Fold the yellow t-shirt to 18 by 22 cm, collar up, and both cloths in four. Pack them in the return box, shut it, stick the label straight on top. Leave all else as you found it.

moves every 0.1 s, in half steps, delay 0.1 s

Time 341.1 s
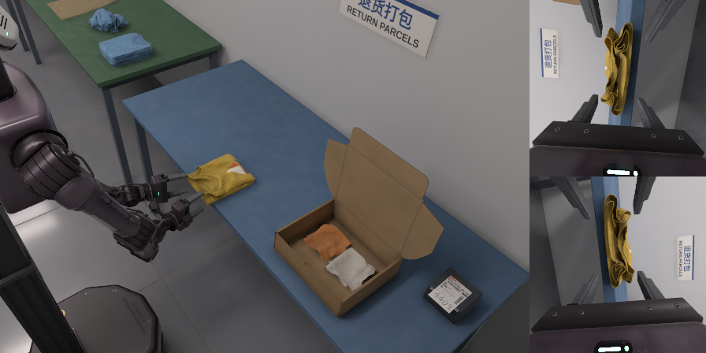C545 R451809529564509577507400505070e419741436 L434809551589508544493600495070e317749521

R512504511 L512504511
R512504511 L512504511
R512502508 L512504508
R510500507 L508502506
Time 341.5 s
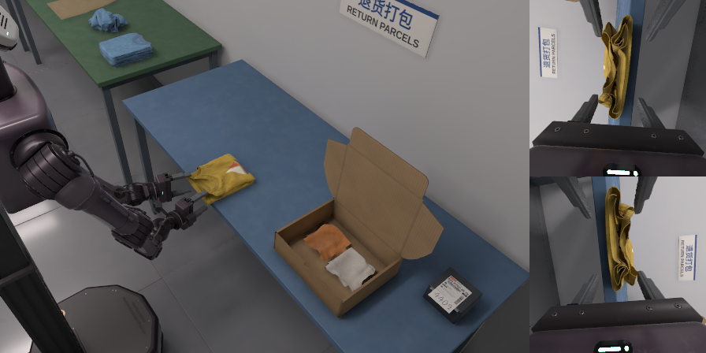C545 R454810531564509576507400506070e417742439 L437810553589508544493600495070e321749521

R507500504 L507500504
R503500502 L505498503
R501498503
hold
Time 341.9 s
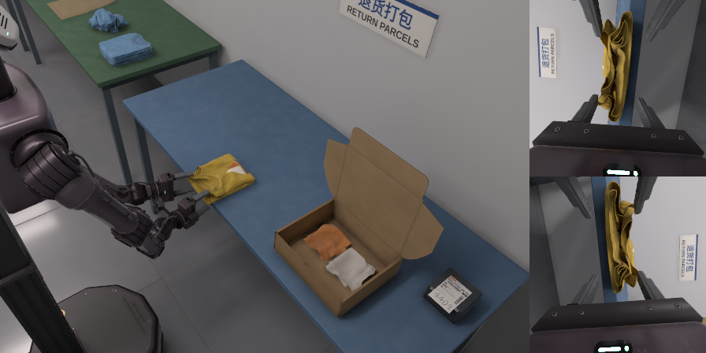C545 R456810532564509576507400506070e416742440 L439810554589508544493600495070e324748521

R498498499
hold
R498498499501500498496 L497498501500502500496
hold
L498498499500500500500
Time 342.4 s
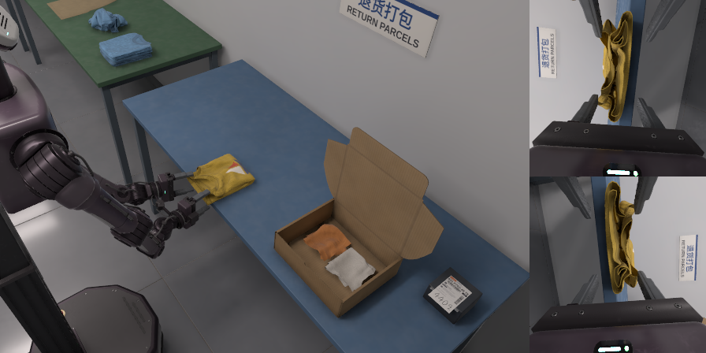C545 R456810532564508576506400506070e416742441 L438810555590508544493600495070e324748521

hold
hold
R499498497500500500496 L498500499500500500496
hold
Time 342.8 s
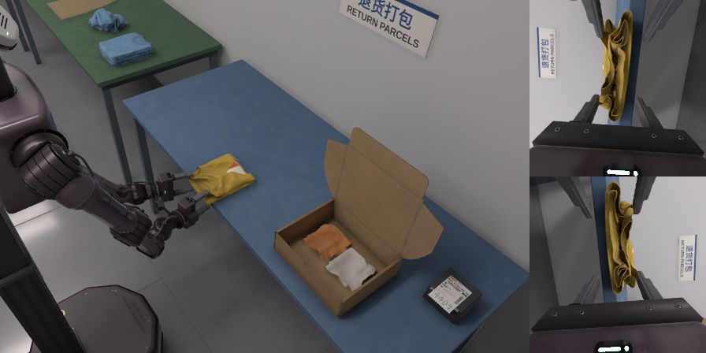C545 R456810532564508576506400506066e415742441 L438810555590509544493600495066e323748521

R498498499500500500496 L498498499500500500496
hold
R498498499500500500496 L498498499500500500496
hold
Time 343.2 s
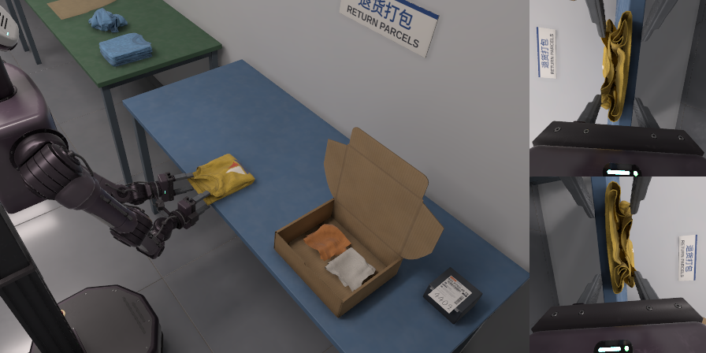C545 R456810532564508576506400506058e416742441 L438810555590509544493600495058e323748521

R498498499500500500496 L498498499500500500496
hold
R498498499500500500496 L498498499500500500496
hold
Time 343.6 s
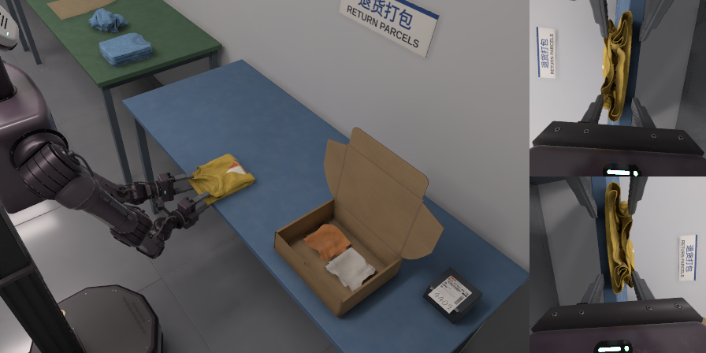C545 R456810532564508576506400506050e416742441 L438810555590509544493600494050e323748521

R498498499500500500496 L498498499500500500496
hold
R500498500500500500496 L498498499500500500496
hold
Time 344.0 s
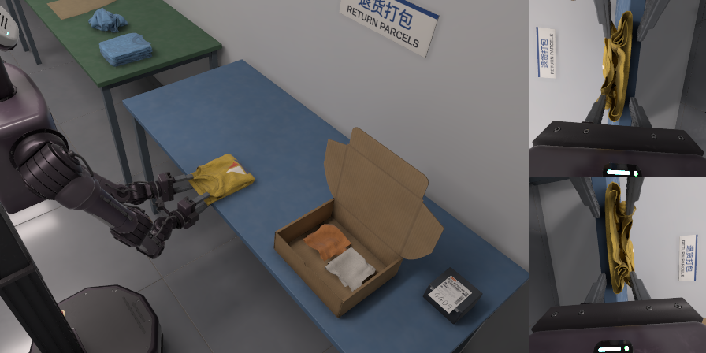C545 R456810532564509576507400506042e416742440 L438810555590509544493600494042e323748521

R498496499500500500496 L498500499500500500496
hold
R499498497500500500496 L500498500500500500496
hold
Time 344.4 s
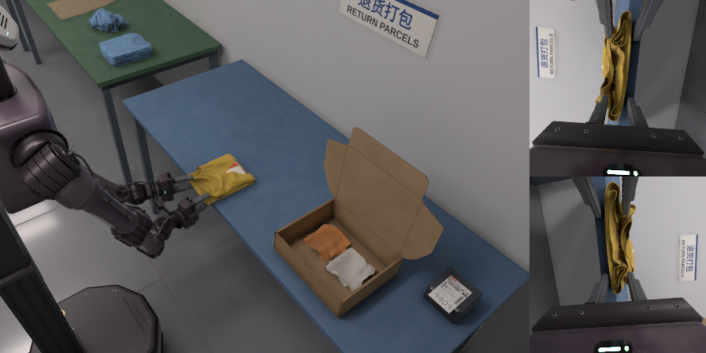C545 R456810532564509576507400506034e416742440 L438811555590509544493600494034e323748521

R498498499501500498496 L498498499501500498496
hold
R498498499500500500496 L498498499500500500496
hold
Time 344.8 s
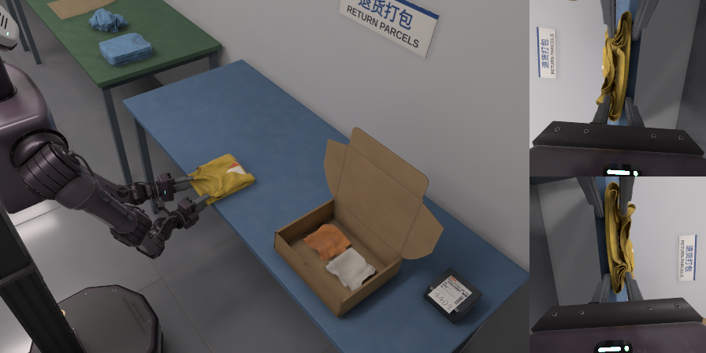C545 R456810532564508576506400506026e415742441 L438811554590508544493600495026e324748521

R498498499500500500496 L498498499500500500496
hold
R498498499500500500496 L498498499500500500496
hold
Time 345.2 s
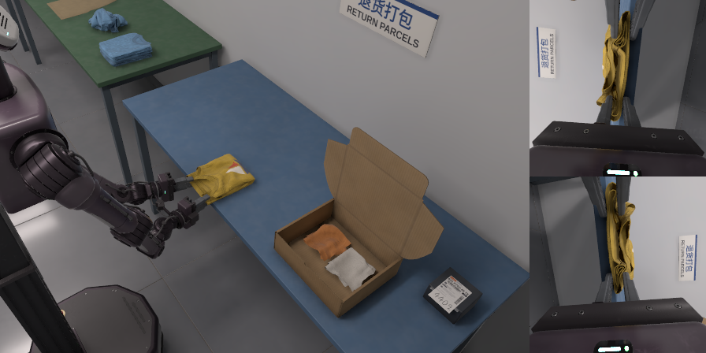C545 R456810532564508576506400506018e416742440 L439810555590509544493600494018e324748521

R498498499500500500496 L498498499500500500496
hold
R498498499500500500497 L498498499500500500497
hold
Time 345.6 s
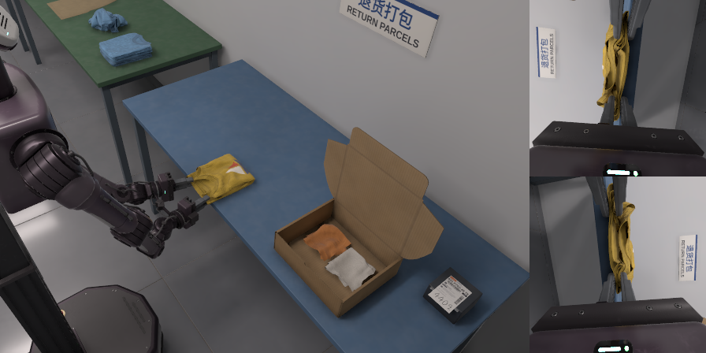C545 R456810532564509576506400506010e416742440 L438810555590509544493600494010e323748521

R498498499500500500497 L498498499500500500497
hold
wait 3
R498498499500500500506 L498498499500500500506
hold
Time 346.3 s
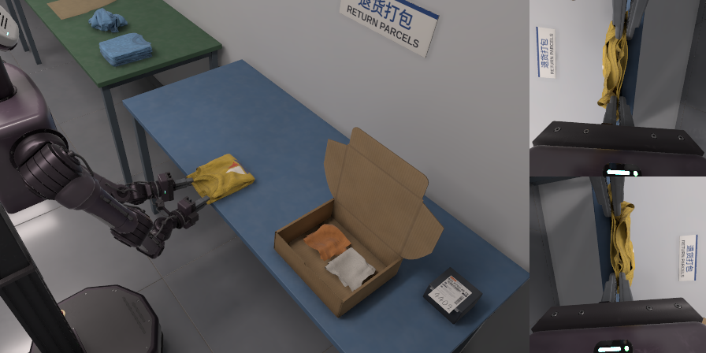C545 R456810532564509576507400506004e416742440 L438810555590509544493600494004e323748521

hold
hold
hold
hold
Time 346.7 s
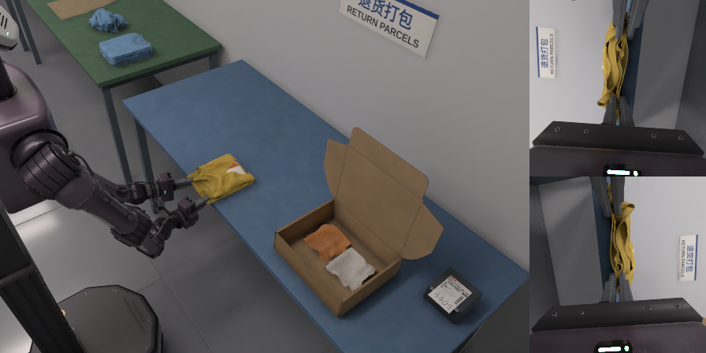C545 R456810532564509576507400506005e416742440 L438810555589509544493600494004e323748521

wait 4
L499498497
hold
hold
R498498496 L497498498
R494498494 L493498496
R490498493 L490498493
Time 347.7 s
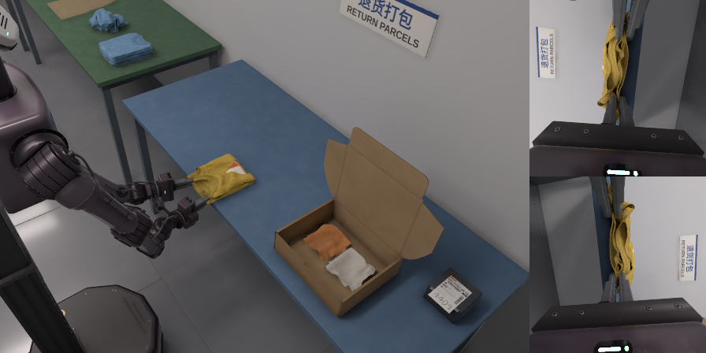C545 R456810532564509576507400506005e416742440 L438810554589509544493600494004e323749521

R488498492e503498502 L490498491
R486498488 L486498488
R486496488 L485498490
R485496487 L483498489
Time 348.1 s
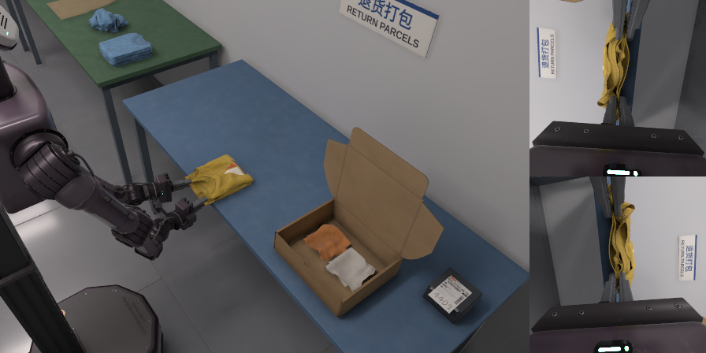C545 R454810530564509576507400506005e417741439 L436810552589509544493600494004e321749521

R485498487 L485498487
R485498487 L485496487
R486498488 L483498489
R486498488 L485498490
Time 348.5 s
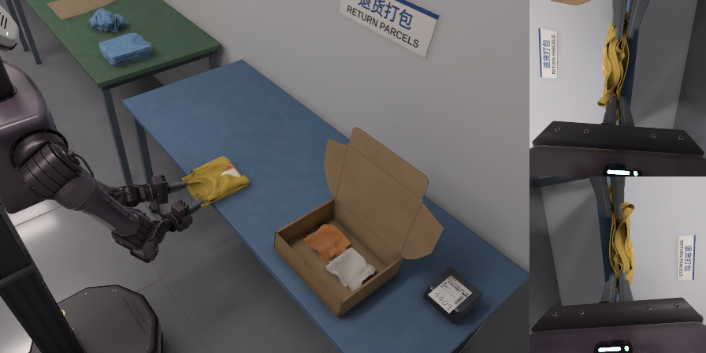C545 R451810528564509576507400506005e418742437 L433810550589509544493600494004e317749520

R487498491 L488498492
R490498493 L490498493
R493498496 L494498494
hold
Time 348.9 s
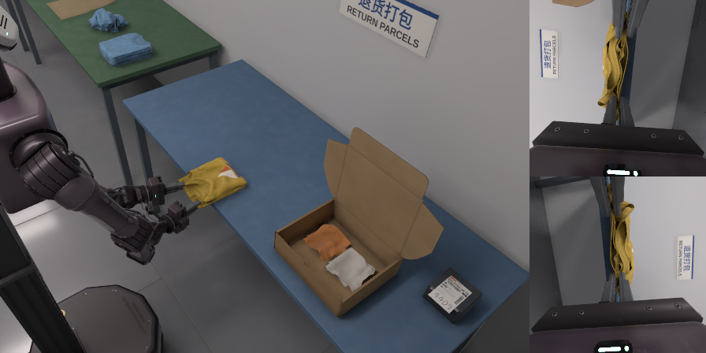C545 R448810526564509576507400506005e417742436 L431810548589509544493600494004e315749520

R498498499
L498498499
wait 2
R498498499501500498540
R498498499500500500540
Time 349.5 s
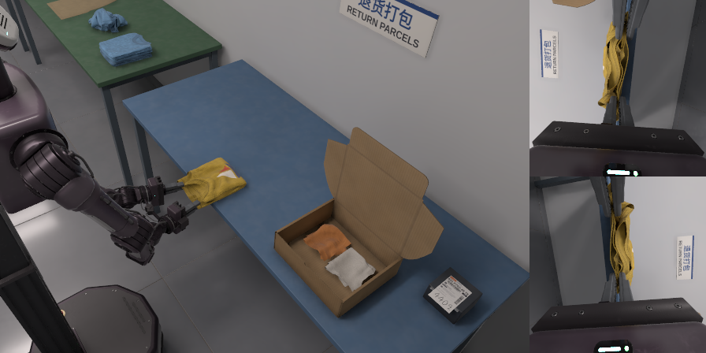C545 R448810526564509576507400506005e417742436 L430810548589509544493600494004e315749520

R498498499500500500540
R501498498500500500540
R498498499500500500540
R498498499500500500540
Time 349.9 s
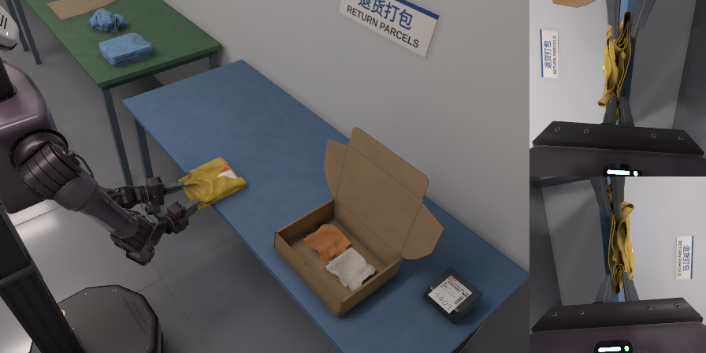C545 R448810526564509576506400506024e417742436 L430810548589509544493600494004e315749520

R497498501500500500540
R498498499500500500540
hold
hold
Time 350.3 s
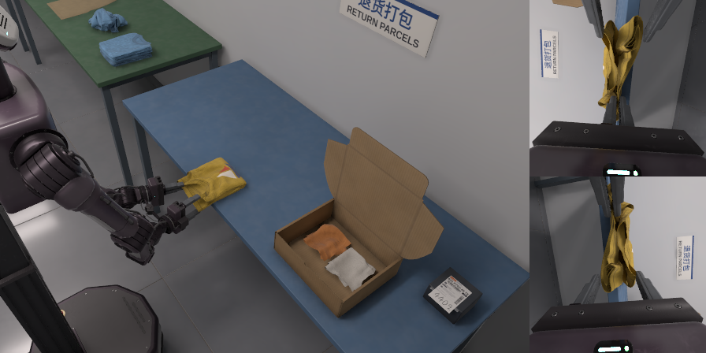C545 R448810526564509576507400506072e417742436 L430810548589509544493600494004e315749520

hold
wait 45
R502498501
R504498505
R507498507
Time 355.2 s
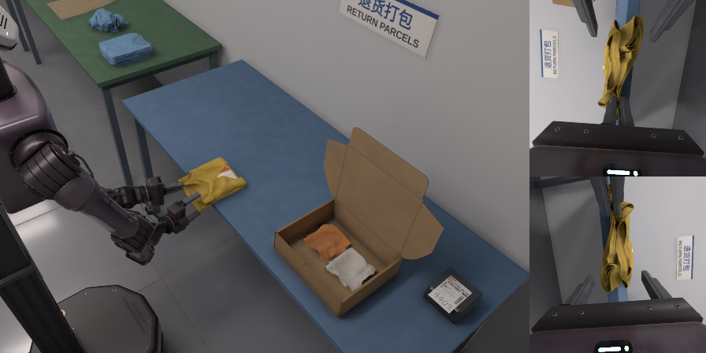C545 R448810526564509576507400506085e418742436 L430810548589509544493600494004e315749520

R510498509
R514498512
R515498513
R515498513502498501500
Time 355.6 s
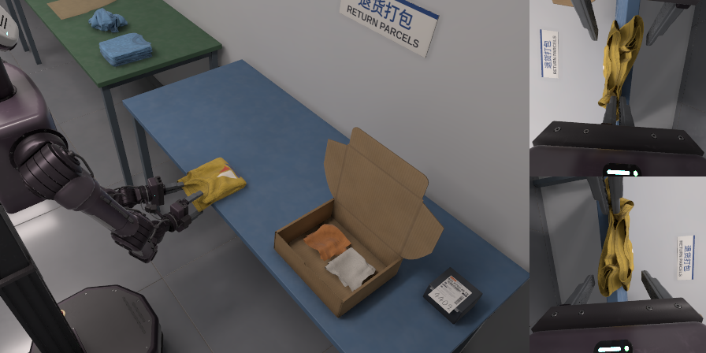C545 R451810528564509576506400506085e417742437 L430810548589509544493600494004e315749519

R515498513
R514498512
R512498511
R509498508
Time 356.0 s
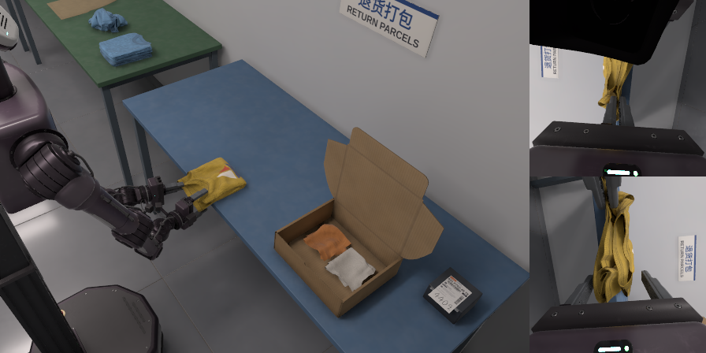C545 R454810531563508577507400505085e417741439 L430810548589509544493600494004e315749520

R506498506
hold
hold
hold
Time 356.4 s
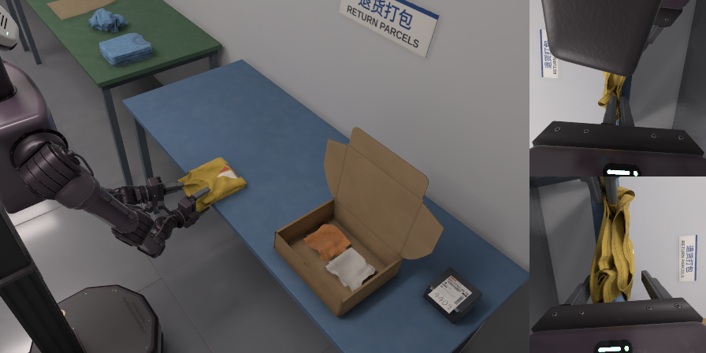C545 R456810533563509577507400505085e417741441 L430810548589509544493600494004e315749519

hold
R498498499501500498494
hold
R498498499500500500500
hold
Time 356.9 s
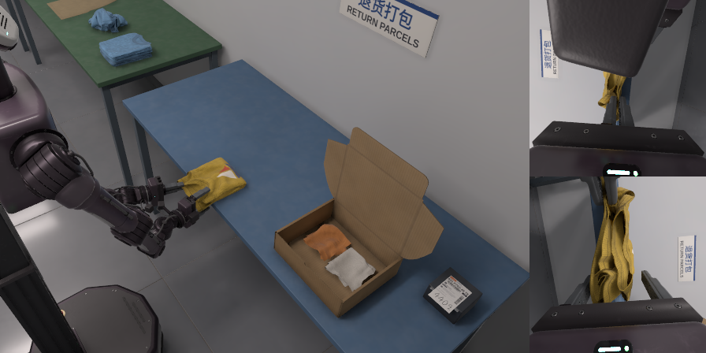C545 R456809533563508577506400505085e416741441 L430810548589509544493600494004e315749519

R499498497
R499498497500500500494
R498498499
R498498499500500500494
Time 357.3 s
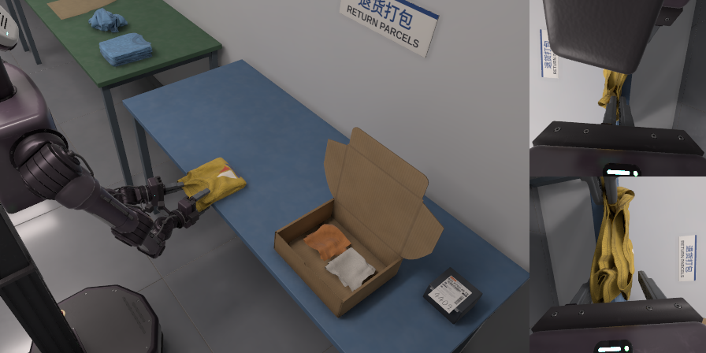C545 R456810533564508577507400505073e417741441 L430810548589509544493600494004e315749519

hold
R498498499500500500494
hold
R498498499500500500494
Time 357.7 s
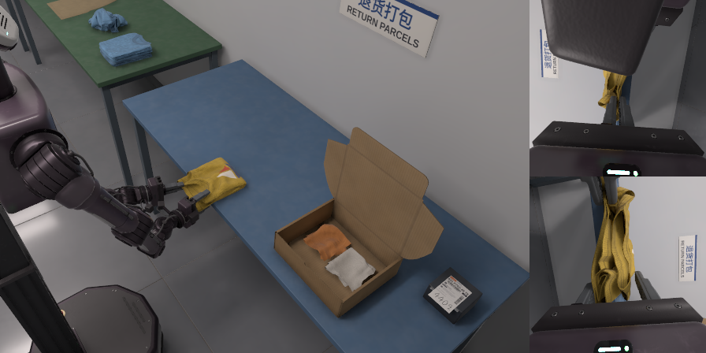C545 R456810533563508577507400505061e417741440 L430810548589509544493600494004e315749519

hold
R498498499500500500494
hold
R498498499500500500494
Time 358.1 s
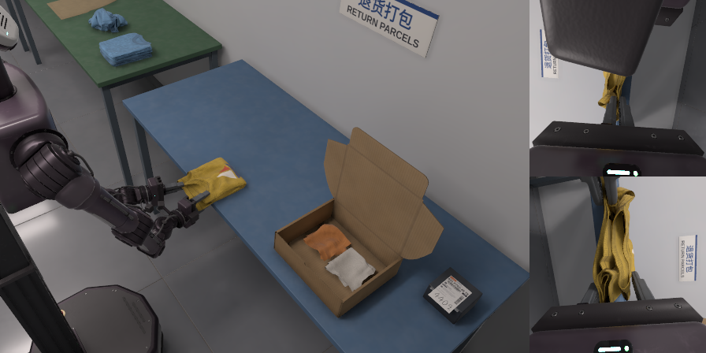C545 R456810533564509577507400505049e417741440 L430810548589509544493600494004e315749519

hold
R500498500501500498494
hold
R498498499500500500494
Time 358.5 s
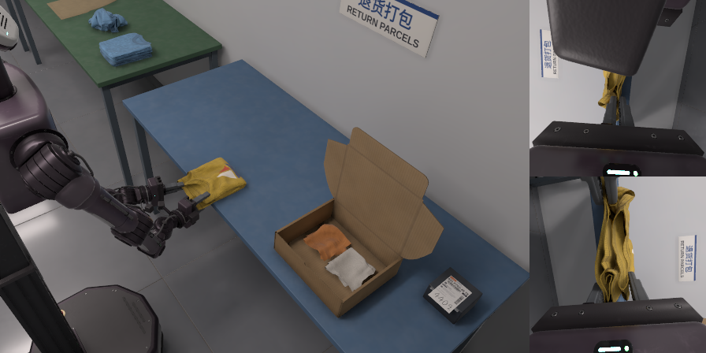C545 R456810533564508577506400505037e416741441 L430810548589509544493600494004e315749519

hold
R499498497500500500494
hold
R498498499500500500494
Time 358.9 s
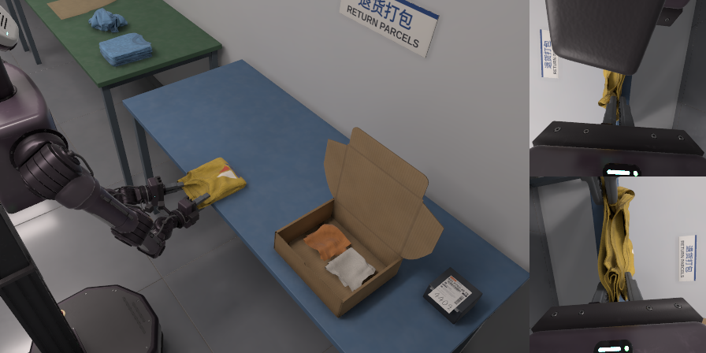C545 R456810533564508577507400505025e416741441 L430810548589509544493600494004e315749519

hold
R498498499500500500494
hold
R498498499500500500495
